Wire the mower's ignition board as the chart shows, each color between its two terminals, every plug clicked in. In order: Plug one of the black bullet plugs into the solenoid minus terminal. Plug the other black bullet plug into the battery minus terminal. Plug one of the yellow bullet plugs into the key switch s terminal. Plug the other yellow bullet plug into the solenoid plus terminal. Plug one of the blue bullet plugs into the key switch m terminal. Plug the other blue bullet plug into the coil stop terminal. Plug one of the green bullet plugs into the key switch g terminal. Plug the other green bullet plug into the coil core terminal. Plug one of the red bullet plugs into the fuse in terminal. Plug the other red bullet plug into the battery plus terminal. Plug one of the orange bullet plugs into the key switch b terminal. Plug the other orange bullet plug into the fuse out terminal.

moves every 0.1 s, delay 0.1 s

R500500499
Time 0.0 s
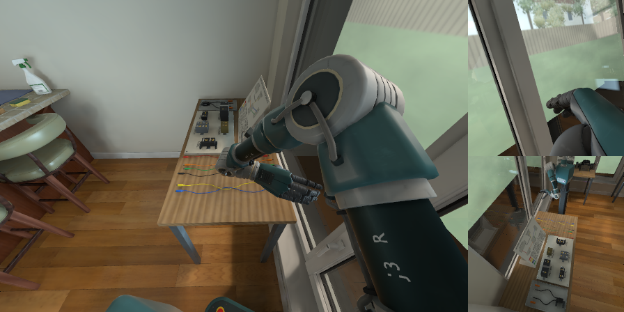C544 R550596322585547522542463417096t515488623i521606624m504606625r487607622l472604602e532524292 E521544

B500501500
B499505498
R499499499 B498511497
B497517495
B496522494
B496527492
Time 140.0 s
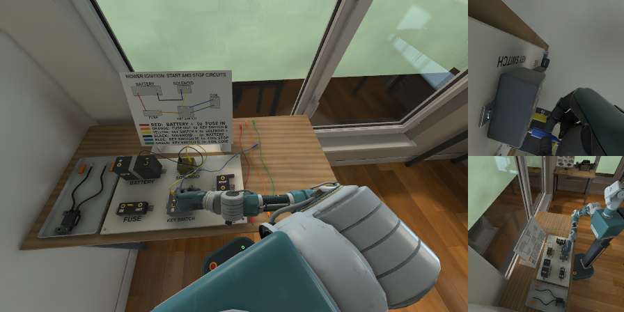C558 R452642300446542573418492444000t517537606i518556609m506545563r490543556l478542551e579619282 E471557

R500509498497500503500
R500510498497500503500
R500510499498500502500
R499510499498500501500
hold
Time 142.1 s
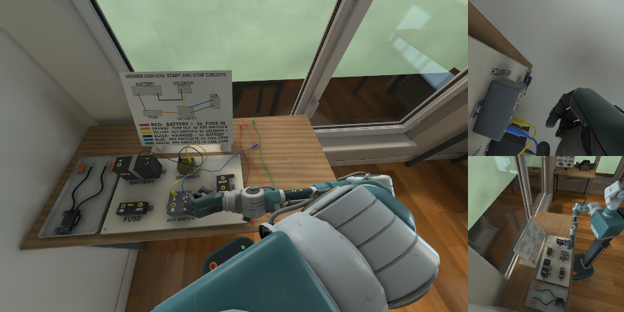C558 R466632294425528560436496423010t518529606i518565608m506543573r490539564l478539558e597597290 E471557

R528478520517474500500
R529479525518474498500r500501501
R530485529518476494500r500501501
R530491532518477490500
R530499535517479485500
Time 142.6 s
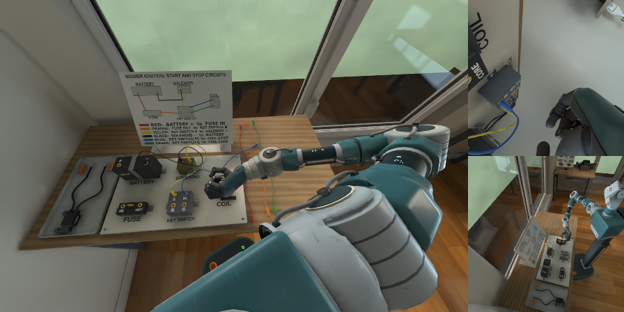C558 R480621305406518529476524406010t518529606i518565608m506543574r490540566l478539560e603568300 E471557

R530506537517482481500
R530511537517484478500
R530513537517486476500
R529515536517488474500
R527516535517490473500
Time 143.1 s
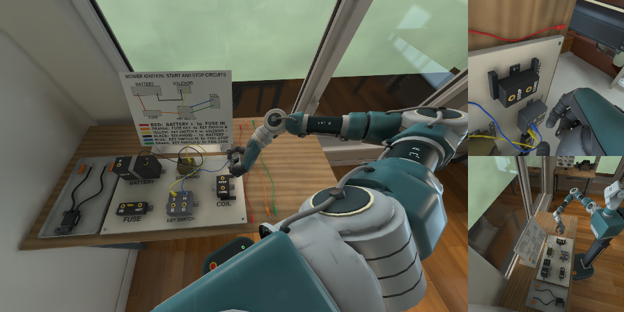C558 R497626323412546509519551416010t518529606i518565608m506543574r490540566l478539560e601565303 E471557

R526517533517491473500
R525518532517492472500
R524518531517493471500
R521518530517494471500
R518518527517494471500
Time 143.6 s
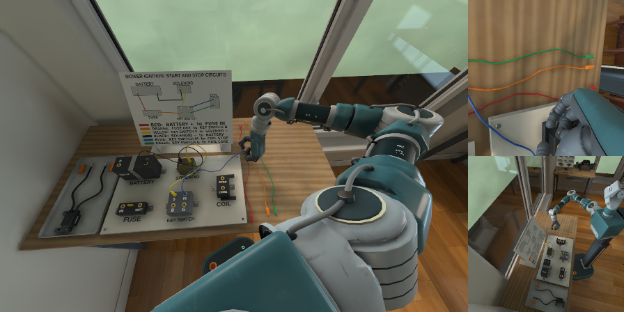C558 R512636340442580515558553438010t518529606i518565608m506543574r490540566l478539560e593571311 E471557

R516518525516494471500
R513520522517494471500
R510521520517493472500
R506519515515493476500
R503516511513494480500
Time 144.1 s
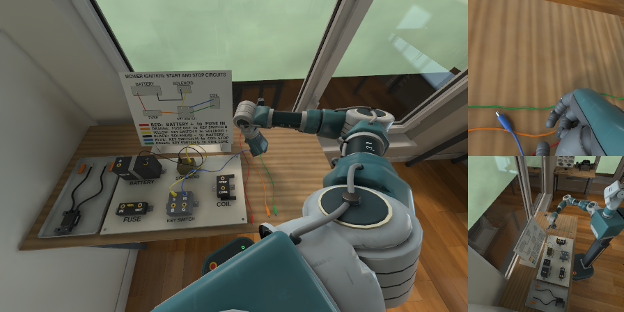C558 R523647353483592535586531460010t518529606i518565608m506543574r490540566l478539560e580580318 E471557

R501512507511496485500
R500508504508497490500
R499504501504498494500
hold
hold
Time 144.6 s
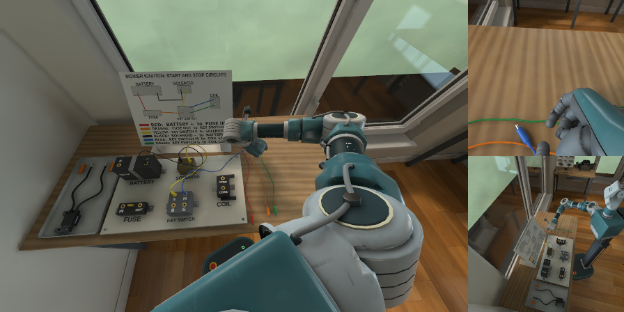C558 R525652357499589546593517469010t518529606i518565608m506543574r490540566l478539560e574584320 E471557

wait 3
R499500498
hold
hold
R500500499
hold
hold
R501504506500504500500t500501500i500498499
R502510514500507500500t500504499i500495498m500500499r500500498l501501499
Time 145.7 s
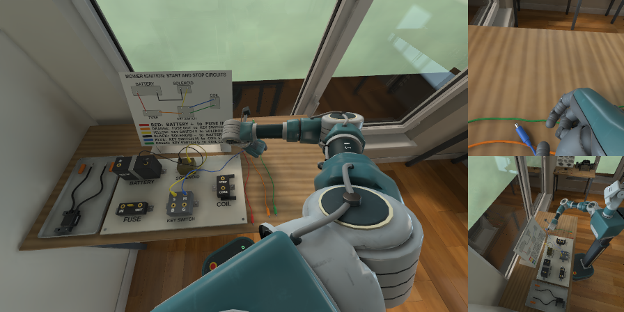C558 R525653358500589546593517467010t518529606i518565608m506543574r490540566l478539560e573584321 E471557

R503515517500508500500t500501500i500498500m500500501r499500500l501500500
R502516514500507500500t501504499i501496499m500500499r500500498l500500498
R502515508t500499501i500501501m500500501r500500501l500500501
R501513503
R500511500l500500501
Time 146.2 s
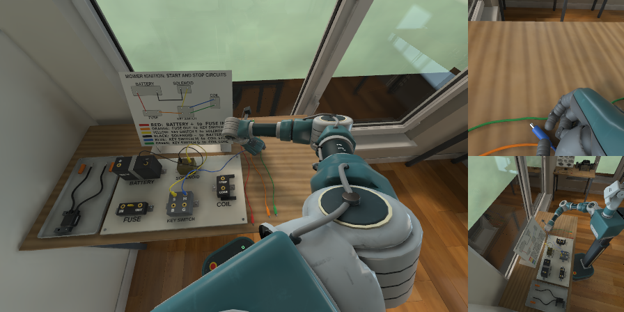C558 R526661364505589546589517458006t518532606i518562608m506543574r490540566l479539560e569588321 E471557

R500509499
hold
hold
R499501499
hold
Rt500503500i500498501
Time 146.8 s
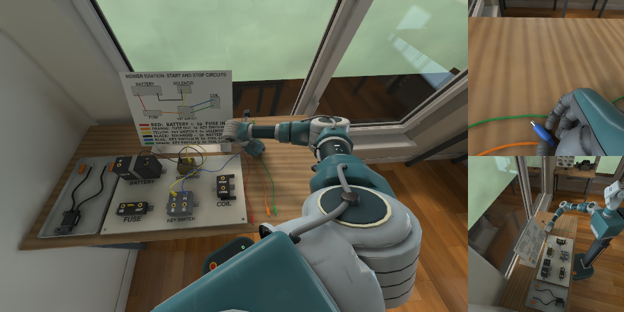C558 R526663364505589546589517458007t518531607i518562607m506543574r490540566l478539560e568589321 E471557

Rt500505500i500496501
Ri500495500
R499501499501500501500t500503500i500494500
Ri501494499
Rt500497499i500499499
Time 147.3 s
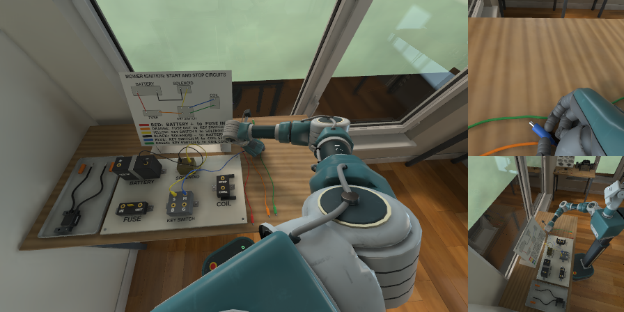C558 R526663364505589546589517458001t518535607i518558609m506543574r490540566l478539560e568589321 E471557

Rt500500499i501496498m500500499r500500499l501500499
Rt500504497i501495497m500500497r500500497l501500497
R498501499t500506497i501493497
Rm500500497r500500497l501500497
Rt501505498m500500497r500500497l501500497
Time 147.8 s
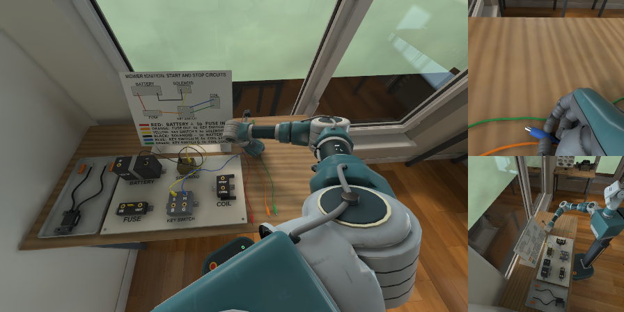C558 R526663365505588546589517458000t517535606i519557607m506543571r490540563l479539557e568589321 E471557

Rm500500497r500500497
Ri501494497m500500497r500500497l500500498
R498500499t501506497m500500497r500500497l500500498
R499496499
R500491499m500500497r500501498l500501498
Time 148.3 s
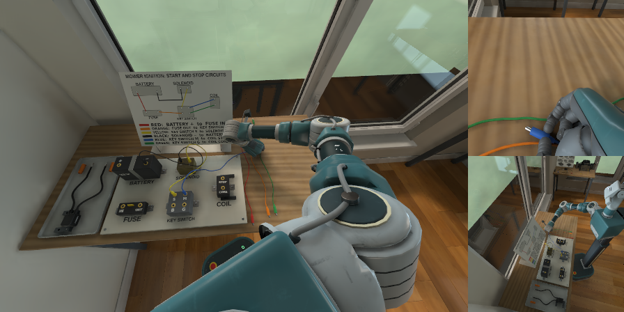C558 R526663364505589546589517458000t517535606i519556607m507543567r491540559l479539553e569588321 E471557

R500484499
R500479498500501501500t501504498i501495498m500500497
R500483498498505505500t500502499i500497499m500501499r499502499l500501499
R500489499496509511500m500501501r499502500l500501500
R500491499494513517500r499501501l500500501
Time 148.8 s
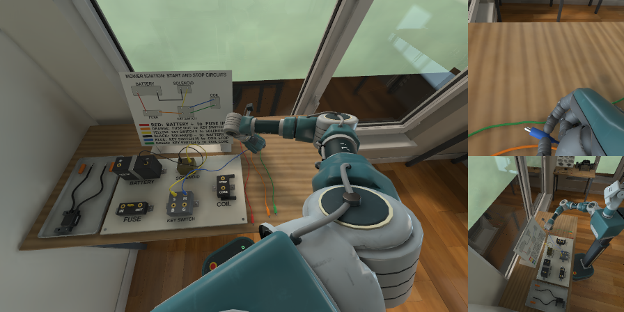C558 R526655364501590544585523452000t517535606i519556608m507544564r490542557l479541552e573585321 E471557

R499488498493516522500m500500502
R497485496493517526500
R495483493493517528500t501504498i501496498
R492483489494516529500m500500499l500501500
R489483484495516530500t501505498i501495498r500501499l500501499
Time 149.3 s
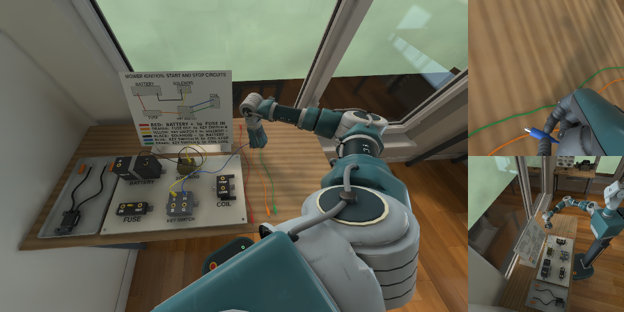C558 R523648362471588537550547427000t517535606i519556608m507544566r490542558l478541553e585579315 E471557

R485484479496515530500i501495497m500501498r500501498
R481484475496514530500t501506497i501494497m500501498l500501498
R478486471496513529500
R476488468497513527500t501507497r500500499
R474489466497513526500
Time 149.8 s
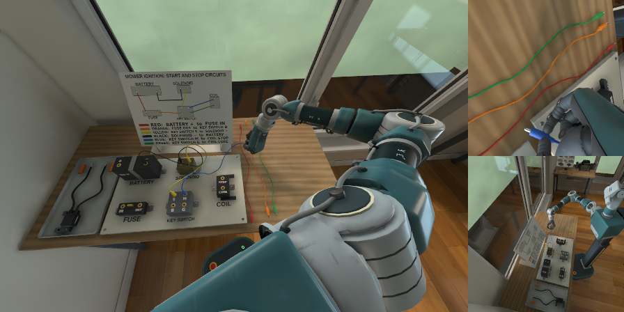C558 R512640350442568544502555417000t518535606i519556608m507545563r490543556l478542551e600569304 E471557

R473490465496514525500
R473491465495515524500
R473492465495516523500
R473492465495517521500
R475493466495517520500
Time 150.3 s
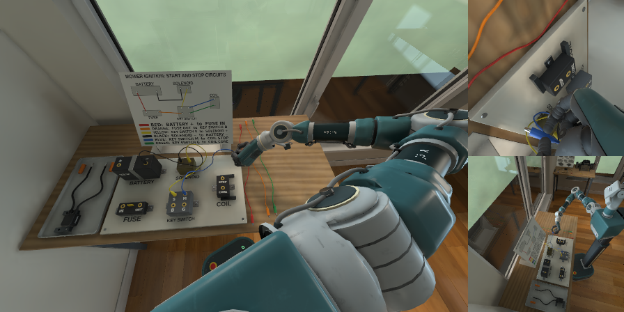C558 R498634334433546559457541419000t517535606i519556608m507545563r490543556l478542551e606562298 E471557

R479495471495515517500
R483497477495514513500
R483497480495513511500t501505497i501495497m500500499
R482498479494515512500t500503498i500497498m500499500e502530487
R482501478493519513500t500503499m500499502r500500501l501499502
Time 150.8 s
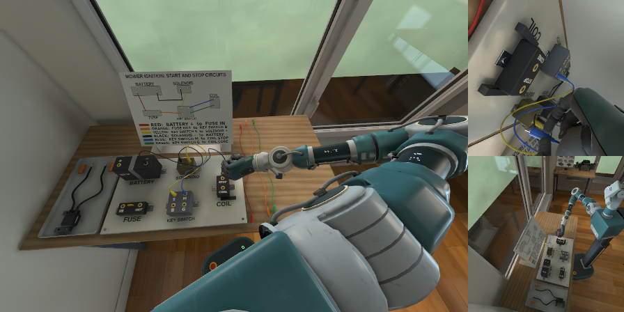C558 R491632323441536572430520432000t518535606i519556608m507545563r490543556l478542551e606569295 E471557

R486502480492521512500m500499503r500499502
R489501486493520510500l501499502
R493501491495516507500m500500502r500499502
R496502494496512505500
R498501497498507503500l500500501
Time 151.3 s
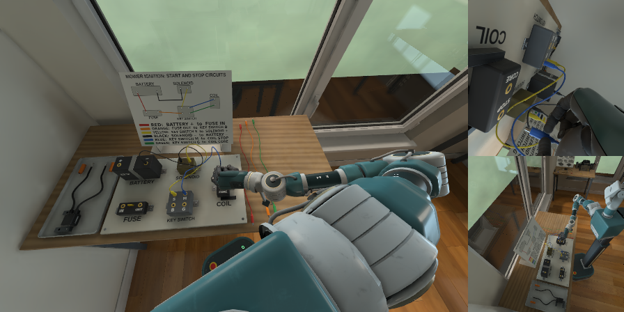C558 R487634318460537584410501457000t517535606i519556608m507544566r490541559l479541553e605586287 E471557

hold
hold
hold
hold
hold
R498499499
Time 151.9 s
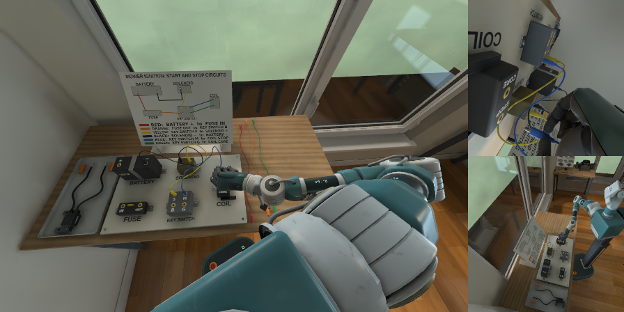C558 R487634318462537584409500459000t517535607i519556608m507544566r490541559l478541554e605587286 E471557

hold
hold
hold
R501511497500500496500t501504498i501496498
R502521496500500492500t501506497i501494497m500500499r500501499l501500499
R501521497500500493500m500501498r500501498l500500498
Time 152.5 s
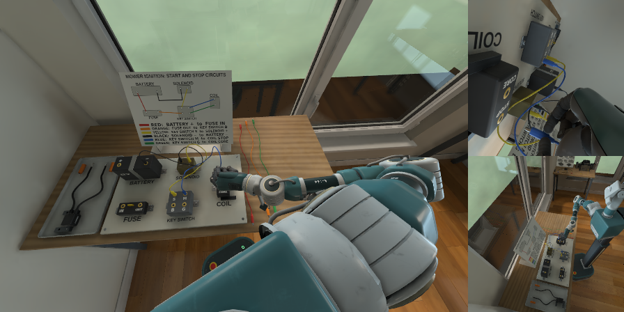C558 R488637317463539584409503459000t518535606i519556608m507544566r490541559l478541554e604588287 E471557

R500516498l500501498
R500512498m500501498r500501498
R499508499m500500498
R499504500
Rt501507497r500500499l500500499
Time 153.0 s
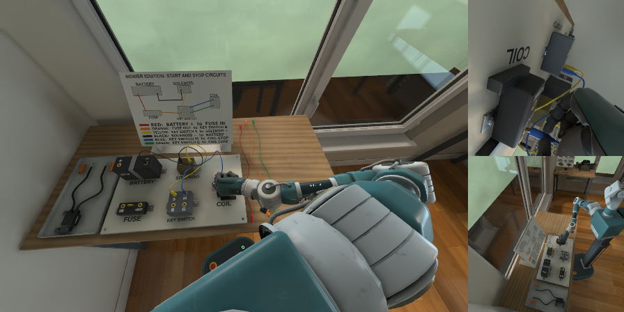C558 R488644317465540584409507458000t517535606i519556608m507545563r490543557l478542552e603591286 E471557

Rt502508496i502492496
Rt502510495i502491495
Rt502513493i502488493l501500500
Rt503519488i503482487m500500501r500500501l501500501
R500501500499500500500t504524484i504478483
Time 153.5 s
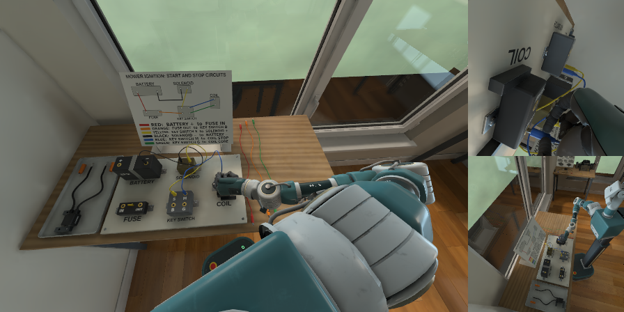C558 R488644317464540584409507458000t517536606i521556609m507545563r490543556l478542551e603591286 E471557

R501501501495500500500i503478482r499500500
R501500502492500501500i504477482m500500499
R500502501493500502500l500500499
R499504500496500503500t505524483
R500506499498500503500
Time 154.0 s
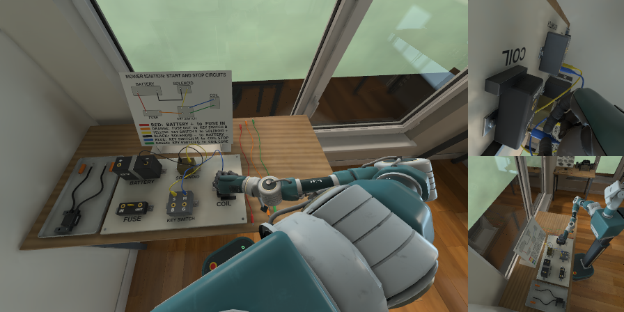C558 R488644317463547580409501458000t516536607i519556608m507545563r489543556l478542551e604589286 E471557

R500508499498500504500
R500509499498500503500
R500509499498500502500
R500508499
hold
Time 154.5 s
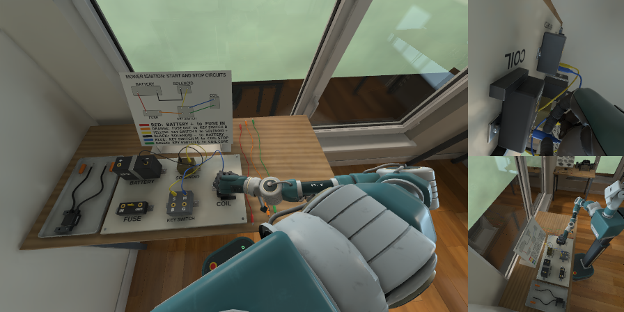C558 R489647317461547579409495458000t515536606i519556609m507545563r489543556l478542551e604592282 E471557

hold
R499502499t506518489i504482487
R499500499t502507497i501493496
Rt500499500i500501500
R500499497t500498500
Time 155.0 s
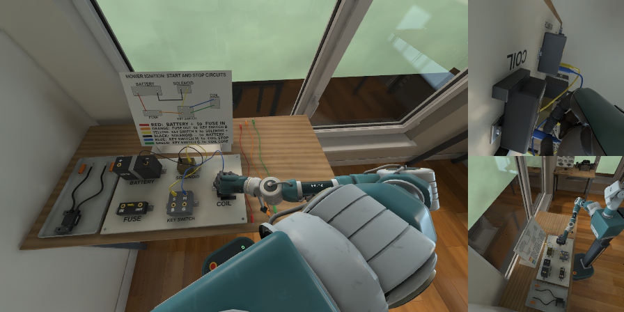C558 R489647317461547579409495458000t514536606i518556609m507545563r489543556l478542551e604591282 E471557

R502497491t500497500i500502500
R505494484500500501500t500497500i500503500
R507488479t501495500i500507499m500499503r500500502l500499501
R509484478t502495500i499507499m500499507r500499504l501497503
R511489484503503500500i499504499m500499509l500499504
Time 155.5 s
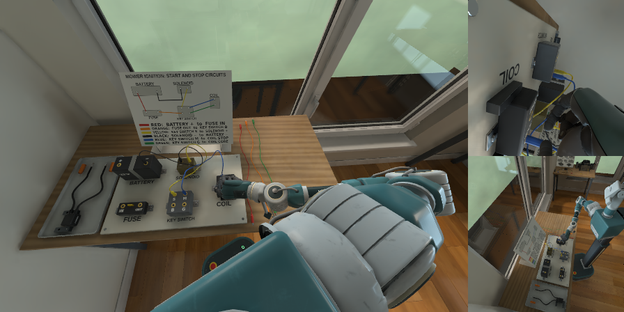C558 R492642310460547579409494458008t515531606i518563608m507544566r489542558l478540552e608587279 E471557

R514498492505506499500t502499500r501498506l501499503e507493487
R519503496507509500500m500500505l501500505e507496483
R524501498508512502500r500499505e508495479
R529495502507518507500r500500502l500500504e509494477
R530487508505522513500r500500502l500500502
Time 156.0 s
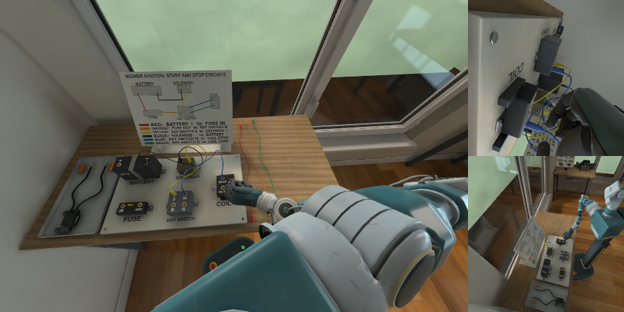C558 R504641308475537590403494476009t517530606i518565608m507543574r490540565l479539558e612584270 E471557

R524481516501523519500
R517479523499522522500
R511479530496521524500
R510481533494521526500
R510485536492521527500
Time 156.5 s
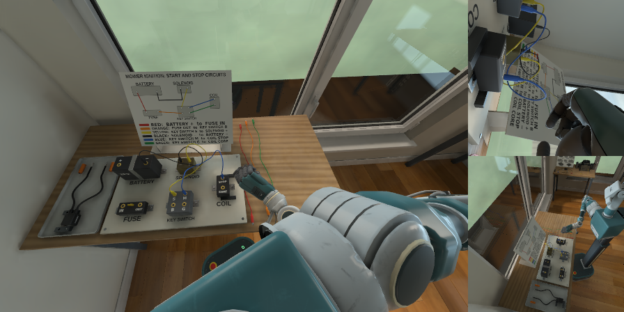C558 R515631321498536593411457514009t517530606i518565608m507543574r490540566l479539559e612587262 E471557

R512490537491521526500
R513495538490520525500
R514498538490519525500
R514500539490518525500
R513502539491518525500e483525500
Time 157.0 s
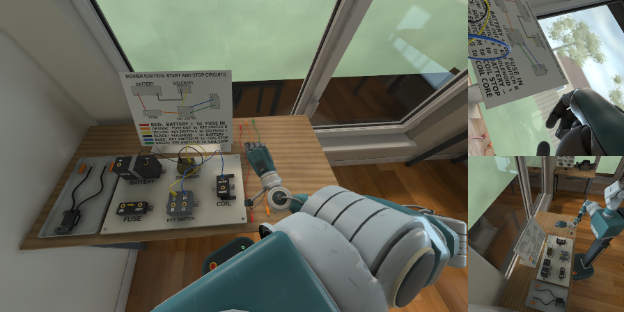C558 R523629340509553584450429550009t517530606i518565608m507543574r490540566l479539559e606600257 E471557

R513504539491518526500e479527503
R513506539491519526500e477528504
R513507540491519526500
R512508540491519526500
R511510540491519526500
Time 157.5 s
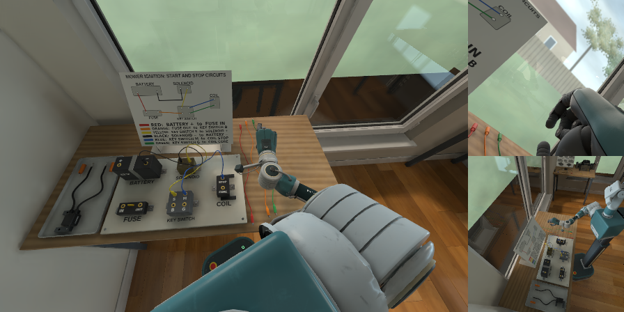C558 R530633361506570571506429570009t517530606i518565608m507543574r490540566l479539559e593615259 E471557

R510512539490520526500e466526518
R509512537490519526500e466522522
R508513536490519525500e465518523
R507514536490520525500e462516526
R506516536489520525500
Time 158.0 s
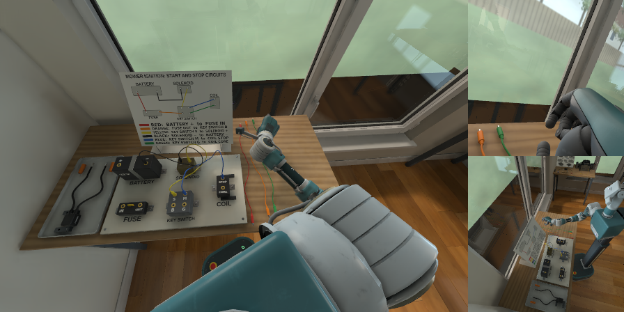C558 R534641380493582557560457568009t517530606i518565608m507543574r490540566l479539559e574626270 E471557

R504518534487520524500
R502518530486519522500
R499517524486516517500
R498515519488513513500
R498511513490509509500
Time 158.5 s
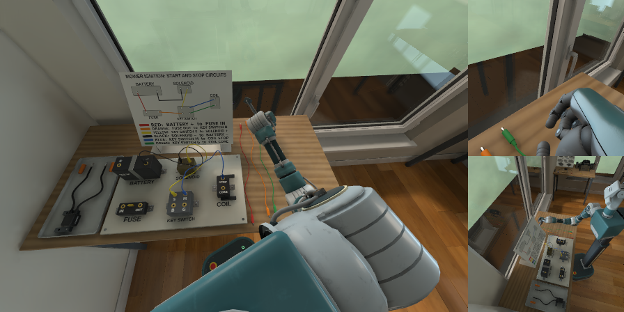C558 R534651394478588541587498550009t517530606i518565608m507543574r490540566l479539559e554628286 E471557

R497507507493506507500
R498503502
R499500500499501501500
hold
hold
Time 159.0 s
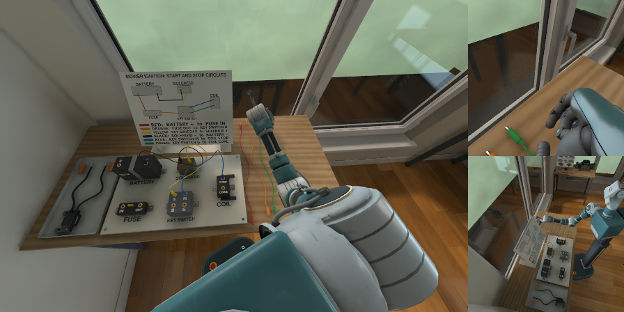C558 R533653396474590536589507545009t517530606i518565608m507543574r490540566l479539559e550627290 E471557

hold
hold
R500499498
R501499498
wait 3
R496503504t500501500i500498499e500497506
R492506510t501504499i501495498m500500499r500500499l500500499
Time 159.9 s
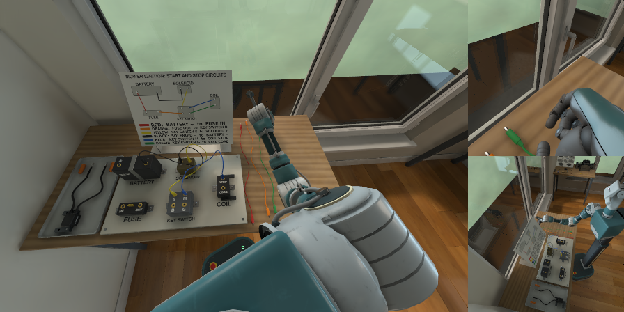C558 R533653396475590536589507545009t517530606i518565608m507543574r490540566l479539559e551627290 E471557

R490509515500499500500t500501500i500498499m499500500r499500500l501500500
R489511516500498500500t501504499i501496499m500500499r500500498l500500499
R491513513t500499501i500501501m500500501r500500501l500500501
R493513510
R496512505r500500501
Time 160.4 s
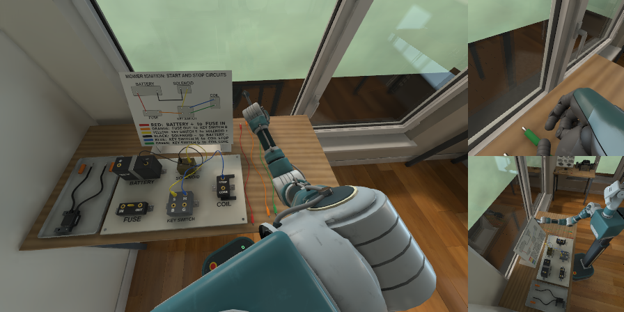C558 R529660403474590535588507546005t518533606i518561607m507543573r490540566l478539559e546624296 E471557

R498510502
R499509499
R499508499
hold
hold
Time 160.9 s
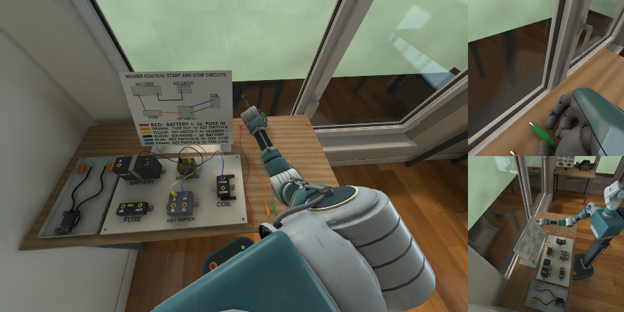C558 R528665405474590536588507546006t518531607i518562608m507543574r490540566l478539560e545625296 E471557

hold
R500501499
R500502499
R500502498
R500502498500499500500i499501501
hold
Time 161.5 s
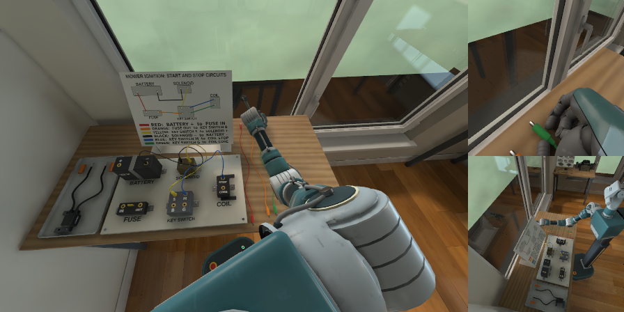C558 R528665405474590536588507547006t518531607i518562607m507543574r490540566l478539560e545625296 E471557

hold
R500501498t500503500i500499501
R499501499t500505500i500496501
hold
R499501498i501496501
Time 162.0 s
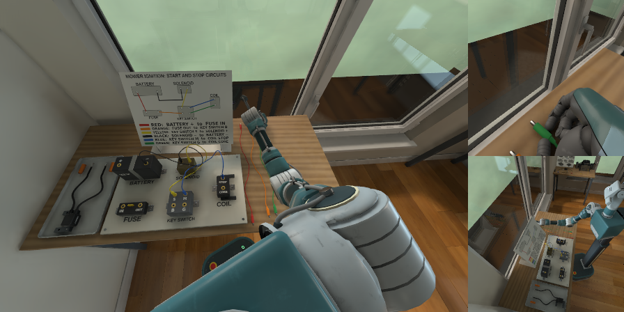C558 R528665405474590536588507547001t518535607i518559608m507543574r490540566l478539560e545625296 E471557

R499501498t500499499i500499500
Rt500501498i500498498m500500499r500500498l501500498
Rt501504497i501496497m500500497r500500497
Rr500500497l501500497
Rt501505498i501496499m500500497r500500497l501500497
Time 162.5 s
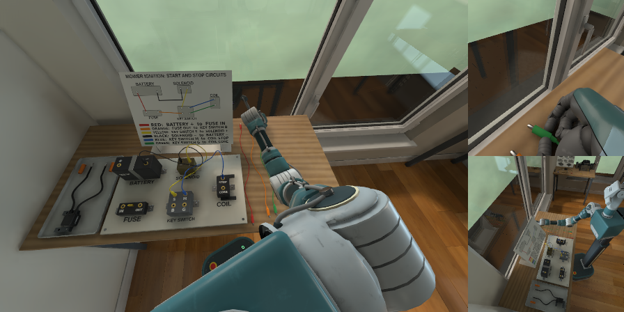C558 R528665405474590536588507547000t518536605i519557606m507543572r490540564l479539558e545625296 E471557

Rt500503499m500500497r500500497
Rt500502500i500498500m500500497r500500497l500500498
Ri500497499m500500497r500500497l500500498
Rt501503499m500500497l500500498
Rt501504498i500496498m500500497r500501497l500501498
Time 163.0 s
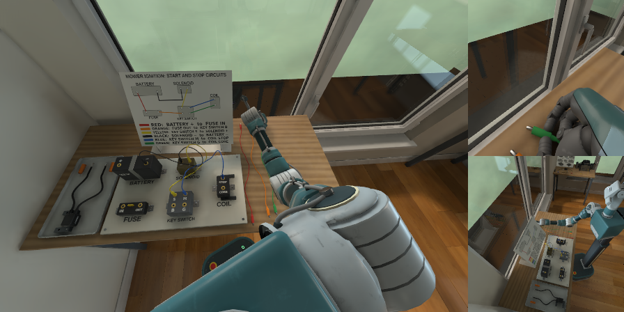C558 R528665405474590536588507547000t517536605i519557607m507543567r490540560l479539554e545625296 E471557

R500497499m500500497l500501498
R500493498t501505499i501495498m500500497l500501498
R500485499t501503500i501496499m500501498r500501498
R500478499t500501500i500498499r499501499l500501499
R501471501501497498500i500498499m500501501r499502500l500500501
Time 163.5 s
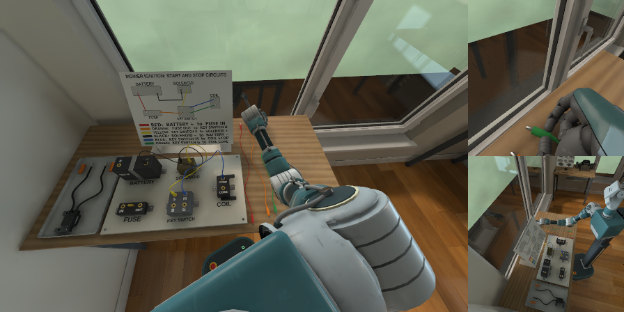C558 R528660405474590536588507547000t518536606i519557608m507544563r490541557l478541551e545624296 E471557

R503466504503491496500m500500502r500501502e515494506
R505459506505486495500t501502499m500500503e523492506
R506454505505483494500l501500501e526490506
R507446505507481491500e528487507
R508438506509478488500e532482509
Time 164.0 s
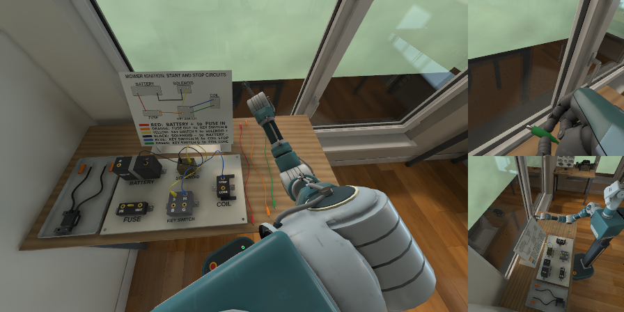C558 R531639408474589537574494567000t518535606i519557607m507544566r490542559l479541553e556620299 E471557

R508435506510477486500e535479510
R508435505510478485500t500503499i500497498e535476511
R505437503511478485500e534474509
R502438500512478484500t500502500i500497499
R497441494512477483500
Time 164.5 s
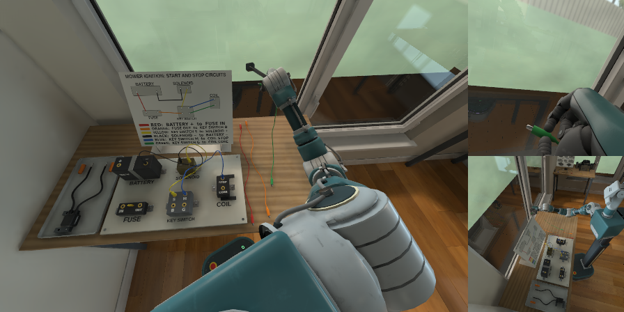C558 R534606412482588545537464586000t518536606i519557607m507544566r490542559l479541553e573608304 E471557

R493445489513477482500
R486454480513477481500t501503499
R479464471511476481500t501504498i501497498
R470476462509476481500t501503498m500500499
R463488455508476483500
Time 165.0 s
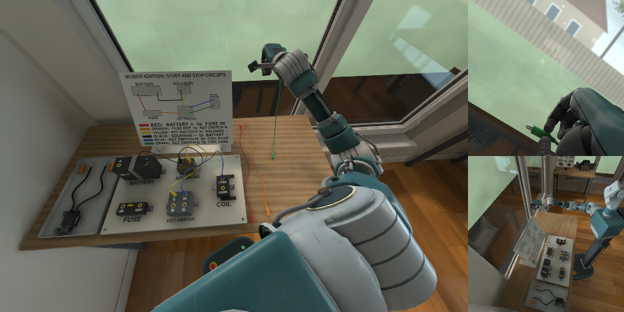C558 R526583401489582556484443580000t518536606i519557607m507544566r490542559l479541553e589594302 E471557

R457496450508476486500t500504499i500496498m500500498r499500499l500500499e522484488
R453498447509476489500t500504498r499500498e517487490
R452501449509477491500t501505498i501495497m500500498r500501498l500501498
R452504452510478493500i501494497r500501498
R451506455511478495500m500501499
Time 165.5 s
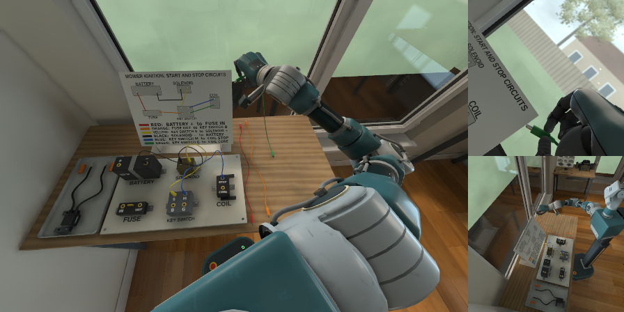C558 R503582377481575564443439554000t518536606i519557607m507544564r490543557l478542551e595590298 E471557

R450508455512478497500t500506498
R449509454514478498500
R448509453516478500500
R449509453517480500500
R451511453517481501500
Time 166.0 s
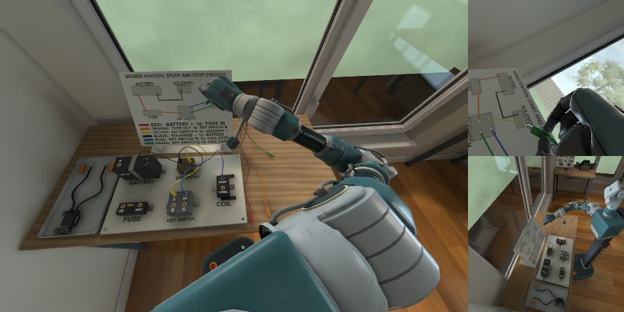C558 R476586354458558570427433512000t518536607i518557608m507545563r490543556l478542551e589601297 E471557

R452512451518483501500
R455514450519485500500
R458517448520487499500
R462520446520489498500
R468525443520491495500
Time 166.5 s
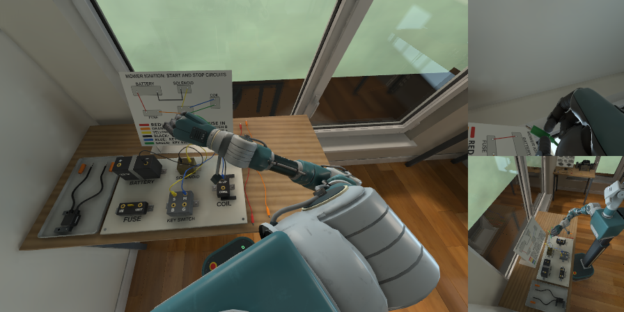C558 R453593328440534573428437470000t518536607i518557608m507545563r490543556l478542551e576617290 E471557

R474530442519493492500
R484537443517496489500
R494542445515499485500
R504544451512502481500
R511545460508505478500
